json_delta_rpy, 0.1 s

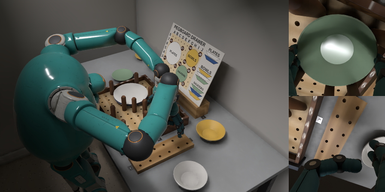R 387 -300 164, -1 0 -100, 61 -80 0, 27, tips 0 24 107, 12 67 148, -12 68 148. L 449 -92 75, 0 1 -100, 47 -88 -1, 126, tips 0 76 145, 12 -74 146, -12 -73 146. Base. Camera 32 -1028 974, 26 74 -62, 94 -34 -2

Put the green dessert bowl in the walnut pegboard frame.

{"left": {"position": {"x": -0.4, "y": 0.2, "z": -1.8}, "grip": 0.93}}
